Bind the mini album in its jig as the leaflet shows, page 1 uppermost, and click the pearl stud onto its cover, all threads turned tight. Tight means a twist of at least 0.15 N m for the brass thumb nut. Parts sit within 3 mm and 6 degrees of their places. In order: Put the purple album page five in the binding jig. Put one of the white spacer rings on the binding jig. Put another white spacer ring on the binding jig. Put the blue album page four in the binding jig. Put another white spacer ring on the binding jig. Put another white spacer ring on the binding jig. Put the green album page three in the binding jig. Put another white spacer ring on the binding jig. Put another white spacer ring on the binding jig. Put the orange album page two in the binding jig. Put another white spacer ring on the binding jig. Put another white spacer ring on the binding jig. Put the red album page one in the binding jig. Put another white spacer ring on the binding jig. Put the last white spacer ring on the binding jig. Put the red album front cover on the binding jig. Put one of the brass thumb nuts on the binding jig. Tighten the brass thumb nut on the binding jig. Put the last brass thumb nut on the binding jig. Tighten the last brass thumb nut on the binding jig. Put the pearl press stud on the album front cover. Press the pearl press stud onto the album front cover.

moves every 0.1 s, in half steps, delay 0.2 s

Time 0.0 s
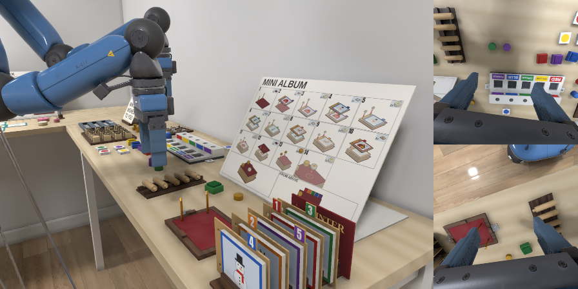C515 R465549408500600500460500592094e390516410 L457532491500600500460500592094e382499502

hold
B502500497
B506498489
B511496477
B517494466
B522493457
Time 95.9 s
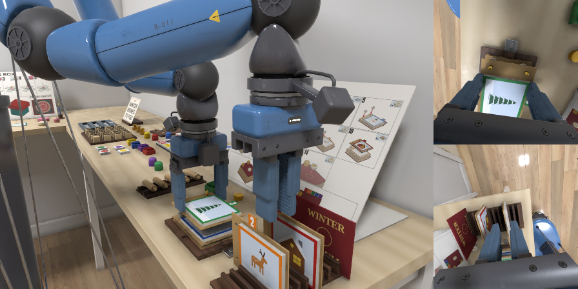C515 R516546338500600500414500449019e441494366 L490567390500600500586500551077e439498451

hold
L498508499
L498516499499500498500
L500516500
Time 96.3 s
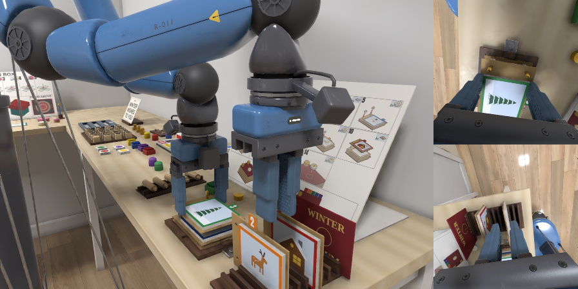C515 R516546338500600500414500449019e441494366 L490568390500600500586500551077e439498451

L499512502500500500510
L500506500
hold
hold
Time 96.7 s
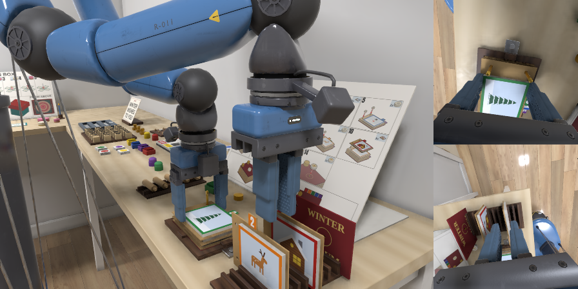C515 R516546338500600500414500449019e441494366 L490572390501600500586499551077e439498451

hold
hold
L499498502
L500488500
L500474500
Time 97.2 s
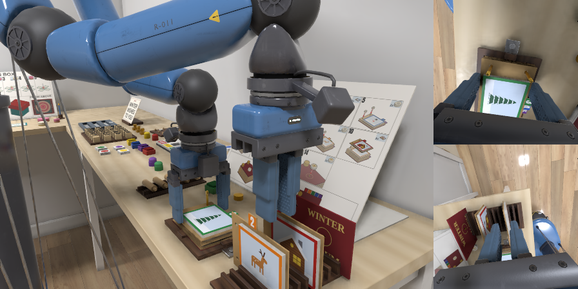C515 R516546338500600500414500449019e441494366 L490572390501600500586500551087e439498450

L498456506500494500500
L495448517500488500500
L489458553500480500500
L481476592502472501500
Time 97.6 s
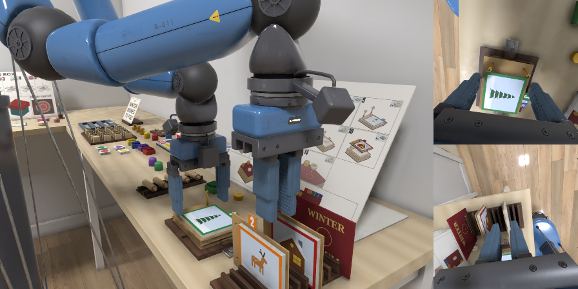C515 R516546338500600500414500449019e441494366 L490566391501600500585499553087e438499452

L477490616502472501500
L475496622500476500500
L475500622500478500500
L475502622501480502460
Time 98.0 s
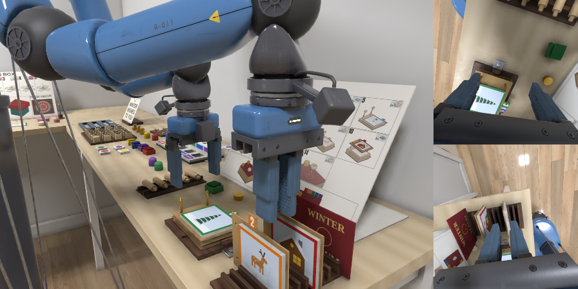C515 R516546338500600500414500449019e441494366 L487560408501600500574499567087e431509465

L475504622501480502460
L476504620500480500460
L473504621500480500500
L473504621502478501500
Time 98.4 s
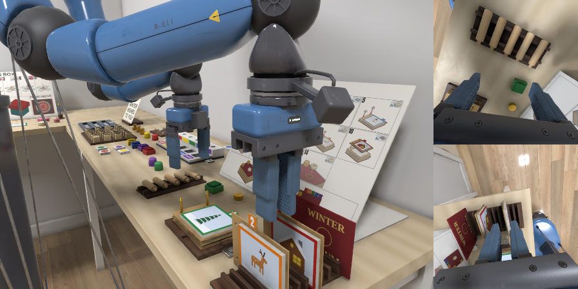C515 R516546338500600500414500449019e441494366 L481560435500600500562500578087e418516482

L475504622502478501460
L477502622500478500461
L475502622500476500500
L476504620502476501500
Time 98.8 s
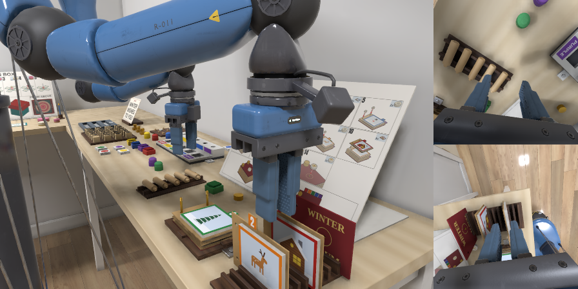C515 R516546338500600500414500449019e441494366 L476560462500600499549501587044e404518493

L476504620502476501500
L475502622500476500500
L475502622500476500500
L477502622502476501500
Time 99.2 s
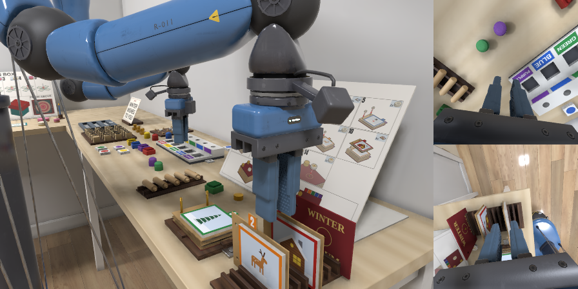C515 R516546338500600500414500449019e441494366 L470561488500600498532502595019e392517495

L475502622501476502500
L475502622501476502500
L476502624502476501500
L474502624502478501500
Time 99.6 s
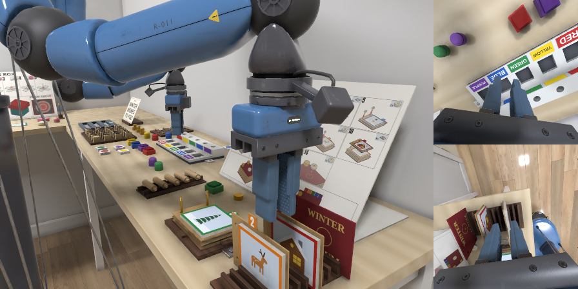C515 R516546338500600500414500449019e441494366 L465561514500600497514503599019e391517490

L474504624504478501500
L474504624504478501500
L475504622501480502500
L475504622501480502500
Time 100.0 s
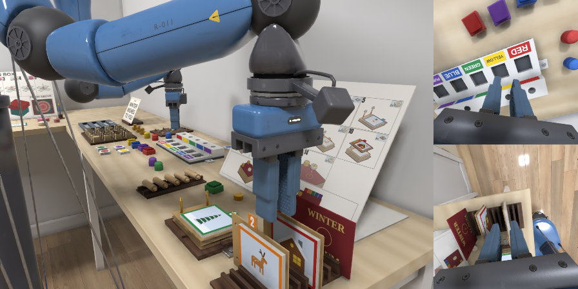C515 R516546338500600500414500449019e441494366 L459561541500600498497502600019e400518492

L474506624502480501500
L474508624502480501500
L474510624504478501500
L473514621504476501500
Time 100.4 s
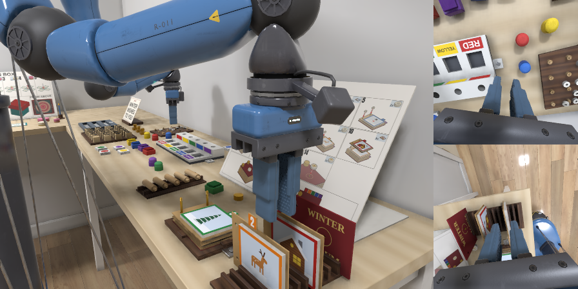C515 R516546338500600500414500449019e441494366 L454562568500600497481502598019e409517504

L477524608502472499500
L482532591502472499500
L488528555504480501500
L494520519504488501500
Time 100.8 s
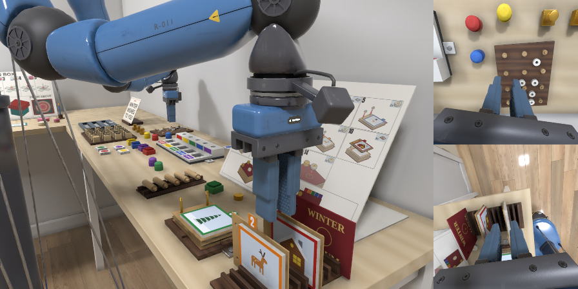C515 R516546338500600500414500449019e441494366 L449566593500600498464502593019e415513522

R501500498 L499512502
L500504500
hold
hold
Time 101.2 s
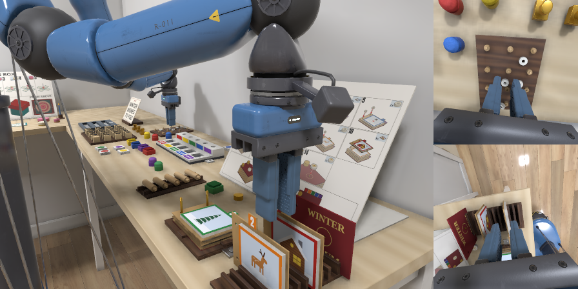C515 R516546338500600500414500449019e441494366 L447571600500600500454500589019e416511526

L499510502
L500520500
L500522500
L500520500
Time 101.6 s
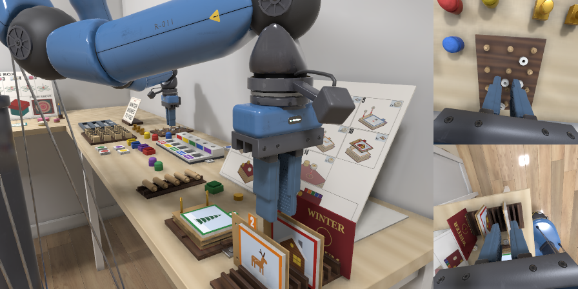C515 R516546338500600500414500449019e441494366 L447571600500600500454500589019e416511526

L500514500
L500510500
hold
L500502500500500500492
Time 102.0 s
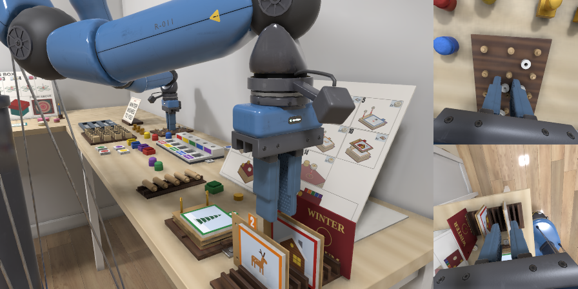C515 R516546338500600500414500449019e441494366 L447576600500600500454500589019e416511527

hold
hold
hold
hold
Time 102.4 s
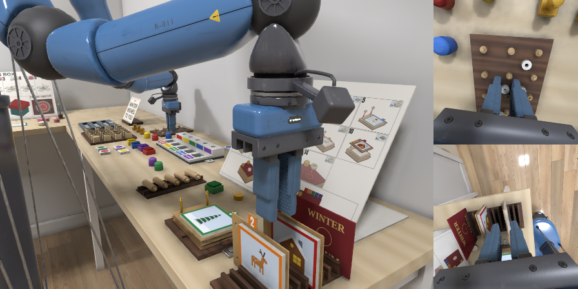C515 R516546338500600500414500449019e441494366 L447577600500600500454500589019e416511527

hold
L499498502
L499486502
L499472496500502500500
L504454478500512500500
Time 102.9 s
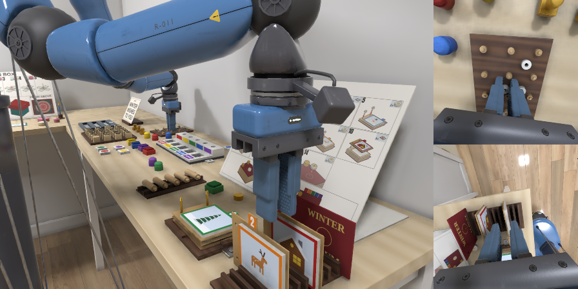C515 R516546338500600500414500449019e441494366 L447576600500600500454500589013e416511527

L510440457500522500500
L517446422500526500500
L524460390498528499500
L528476377498526499500
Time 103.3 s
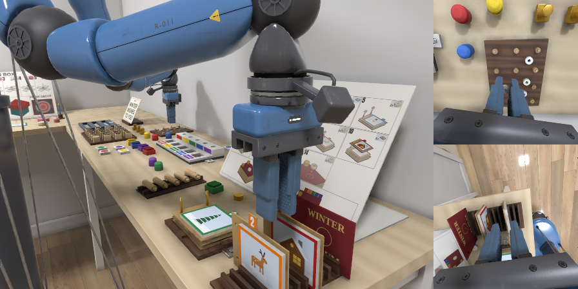C515 R516545338500600500414500449019e441494366 L449565594500600501464499593013e415513523

L528488375500524500500
L529494373499522502500
L529496373498522501500
L528498375498522499500
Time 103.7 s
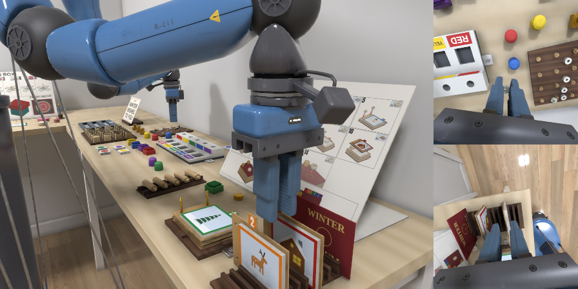C515 R516546338500600500414500449019e441494366 L455561567500600501483499599013e410517505

L529500373498522499500
L529500373498524499500
L529500373498524499500
L529500373498526499500
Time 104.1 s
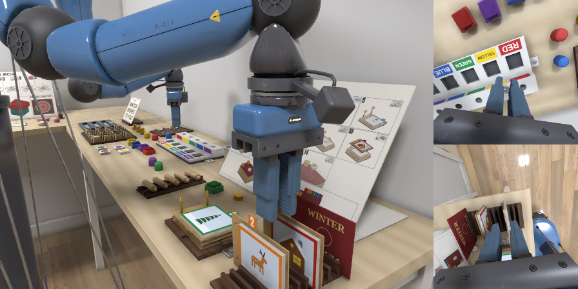C515 R516546338500600500414500449019e441494366 L461560539500600501500499600013e400518492

L529498373498526499500
L528498375498526499500
L529500373498528499500
L529500373498528499500
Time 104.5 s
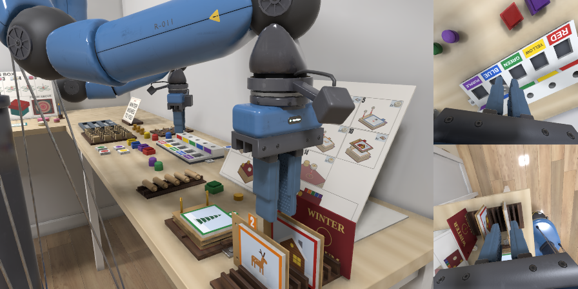C515 R516546338500600500414500449019e441494366 L468559511500600501519499598013e392517491

L529498373496526499500
L529498371496526499500
L529500371498526501500
L529498373498526501500
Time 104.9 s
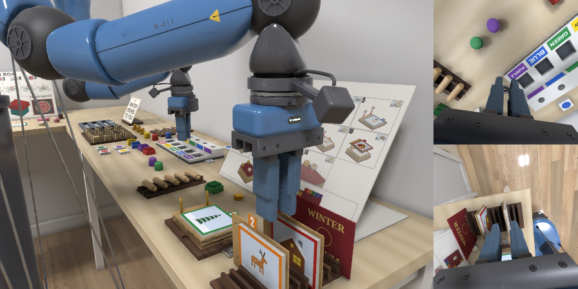C515 R516546338500600500414500449019e441494366 L474559483500600501539499592013e395518495

L529498373498526499500
L529498371498524499500
L529498371498522499500
L529498373498522499500
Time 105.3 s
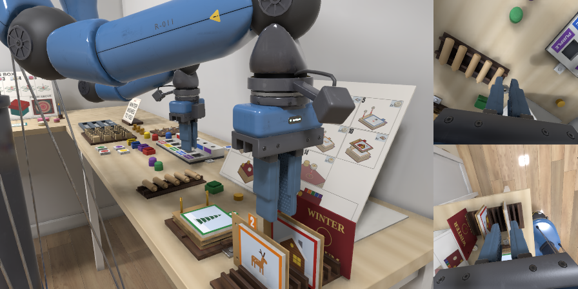C515 R516546338500600500414500449019e441494366 L480559456500600501556499583013e408518491

L529498373498522499500
L531498372498522499500
L529500371500524500500
L528504377500528500500
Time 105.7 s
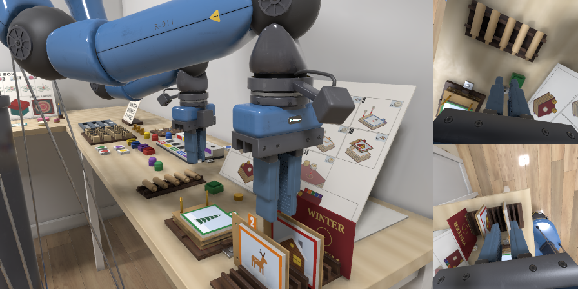C515 R516546338500600500414500449019e441494366 L486559428500600500569499572013e423514479

L526508389498530499500
L517510426498524499500
L506508464498518499500
L501504488
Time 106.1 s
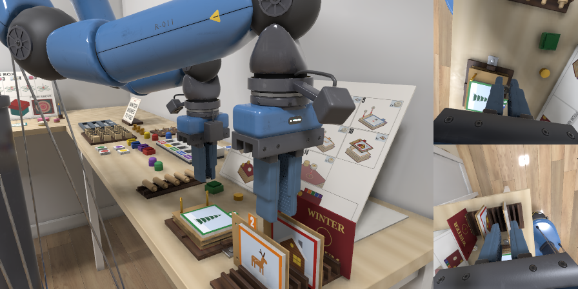C515 R516546338500600500414500449019e441494366 L492560403500600501582499557013e435505461

hold
hold
hold
hold
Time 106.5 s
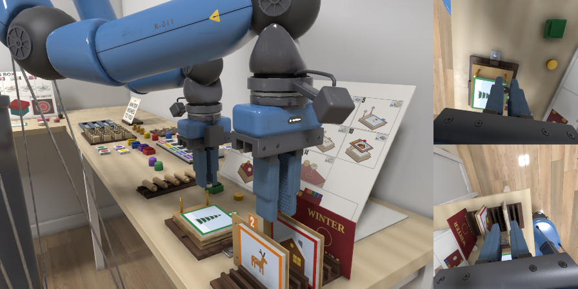C515 R516545338500600500414500449019e441494366 L493561400500600500586500552013e437503458

hold
L500500500
L501500498
hold
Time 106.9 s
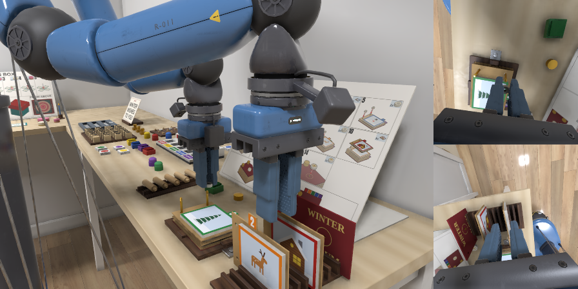C515 R516546338500600500414500449019e441494366 L493561400500600500586500552013e437503458

hold
hold
L496502505
L495506509
L495508509
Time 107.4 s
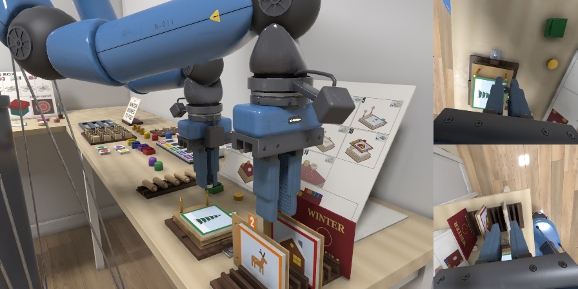C515 R516546338500600500414500449019e441494366 L493561400500600500586500552013e437503458

L496508507
L497508503
L500508500
L500508500
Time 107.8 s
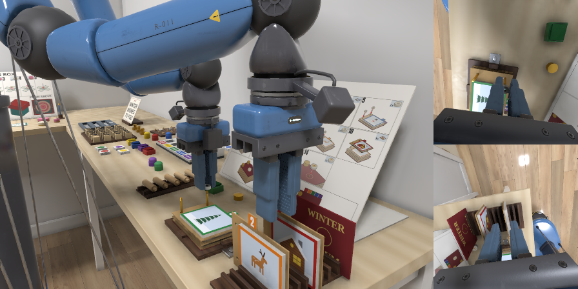C515 R516546338500600500414500449019e441494366 L492563402500600500586500552013e436504459

L500510500
L498520499
L498530499
L498532501
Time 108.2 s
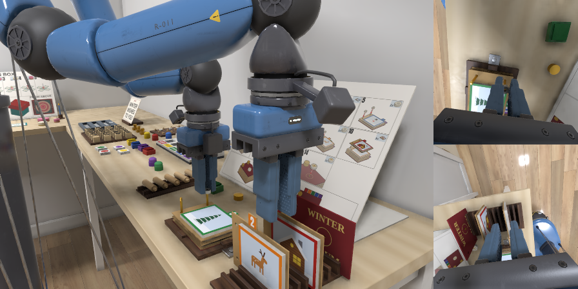C515 R516546338500600500414500449019e441494366 L492566402500600500586500552013e436504459

L500526500500502500500
L500514500
hold
hold
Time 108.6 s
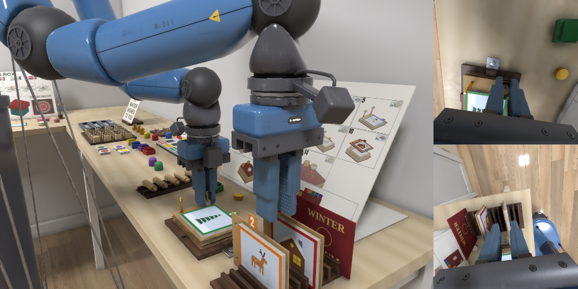C515 R516546338500600500414500449019e441494366 L492572402500600500586500551013e437504459

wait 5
L499498502500500500505
hold
hold
L500500500
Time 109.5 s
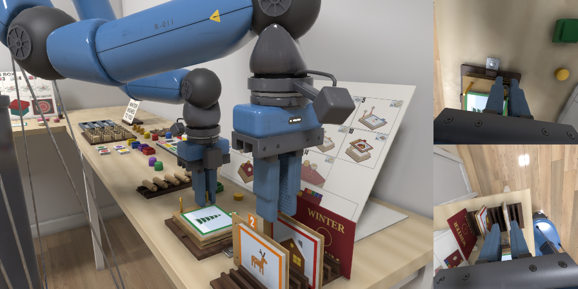C515 R516546338500600500414500449019e441494366 L492572402500600500586500551013e436504459

hold
hold
L500492500
L500480500
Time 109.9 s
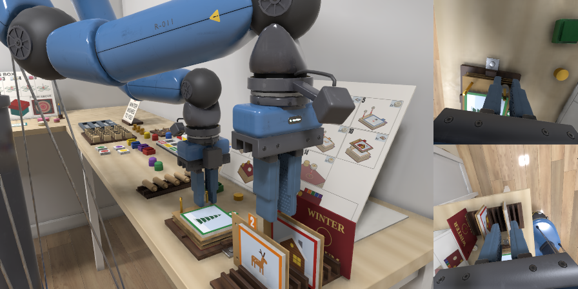C515 R516546338500600500414500449019e441494366 L492572402500600500586500551018e436504459

L499464504
L497448512500502500500
L490450541500506500500
L480468584500510500500
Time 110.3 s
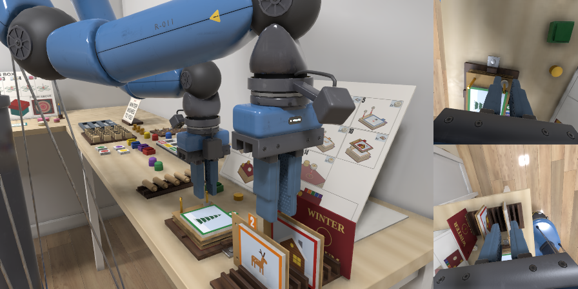C515 R516546338500600500414500449019e441494366 L492566402500600500586500551018e436504460

L473486615499510502500
L471494627499508502500
L471498629502508501500
L469502626502508501500
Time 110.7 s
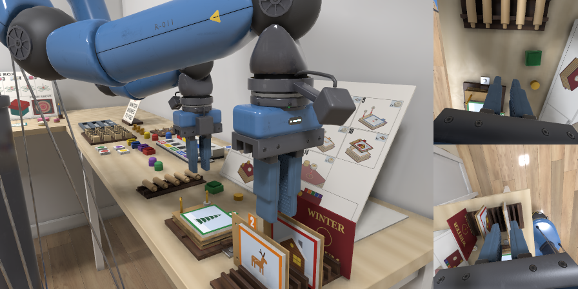C515 R516546338500600500414500449019e441494366 L487559422500600499589500545018e429511471

L469504626502508501500
L471504627502508501500
L471504627502508501500
L471506629502508501500
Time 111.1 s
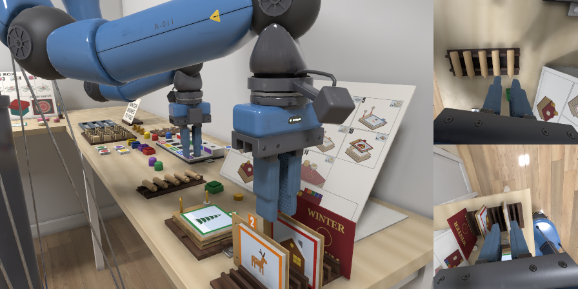C515 R516546338500600500414500449019e441494366 L481559450500600499592500540018e415517487

L469506628502508501500
L469504627502508501500
L471502627502508501500
L471502627502508501500
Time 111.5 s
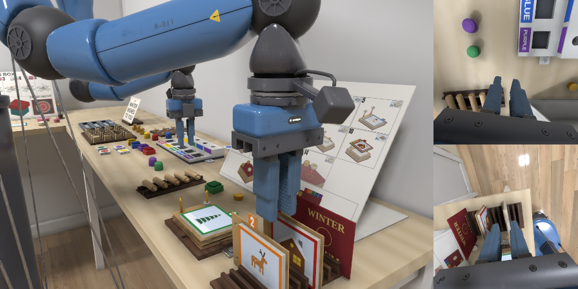C515 R516546338500600500414500449019e441494366 L475560478500600499594500534018e400518495

L471504627502508501500
L471504627502510501500
L471504627502510501500
L471502629502508501500
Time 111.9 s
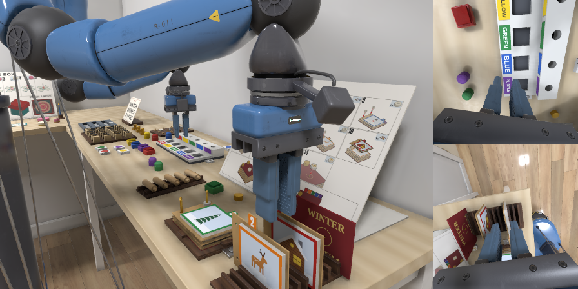C515 R516546338500600500414500449019e441494366 L469560505500600499596501528018e392517493

L471502629502508501500
L471504627502510501500
L471504629502510501500
L471502629502508501500
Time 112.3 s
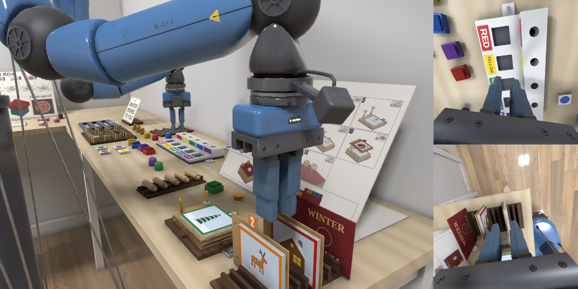C515 R516546338500600500414500449019e441494366 L462561533500600499598500521018e396518490

L471502629502506501500
L471504629502508501500
L471506629502508501500
L471506629502506501500
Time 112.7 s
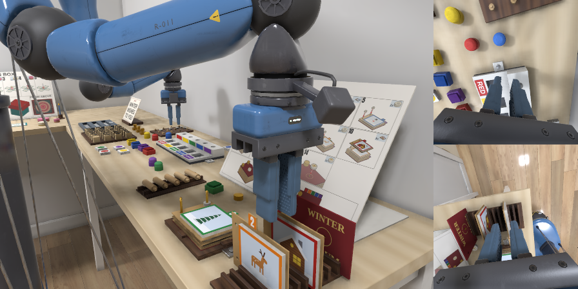C515 R516546338500600500414500449019e441494366 L456561561500600499599500516018e406518498

L469508628502508501500
L469512627502508501500
L472518619502508501500
L475528607502510499500
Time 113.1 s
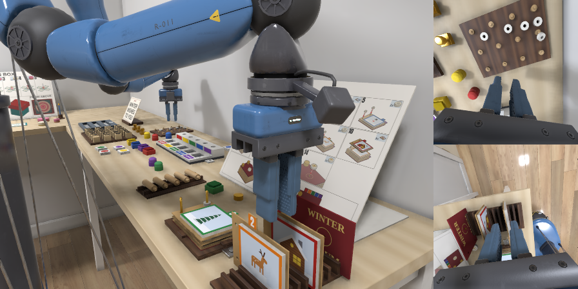C515 R516546338500600500414500449019e441494366 L450563589500600499600500510018e414515516

L481530578502510499500
L491524537502506501500
L499516512
L499508502
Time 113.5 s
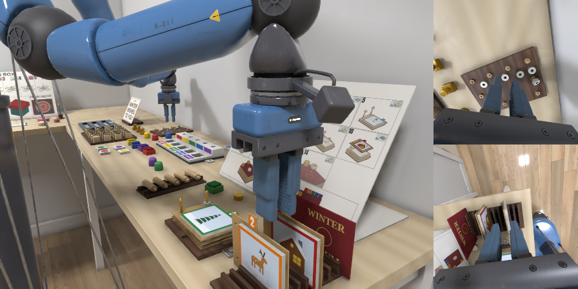C515 R516545338500600500414500449019e441494366 L445569608500600499600500503018e417508533

hold
hold
L500500500
L500506500
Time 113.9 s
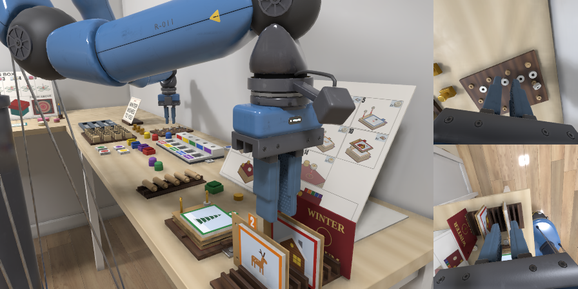C515 R516546338500600500414500449019e441494366 L445570609500600500600500503018e417507534

L500516500
L500520500
L500520500
L500518500
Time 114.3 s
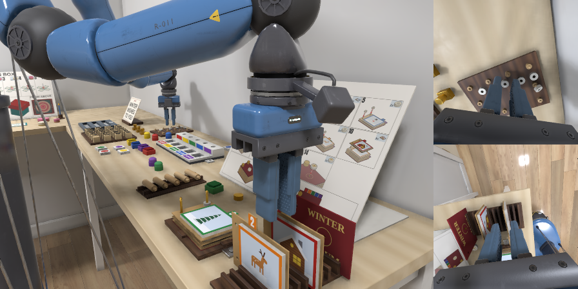C515 R516546338500600500414500449019e441494366 L445573609500600500600500503018e417507534

L500512500
L499506502
L500504500
L500502500500500500493
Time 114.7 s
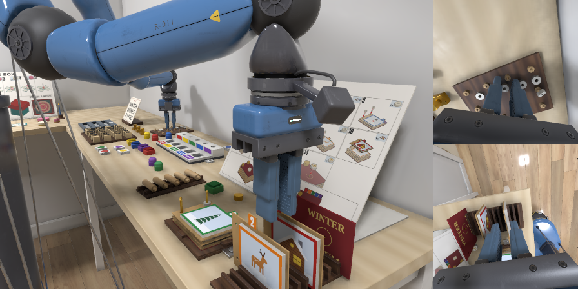C515 R516546338500600500414500449019e441494366 L445576609500600500600500503018e418507535

hold
hold
hold
L498492499
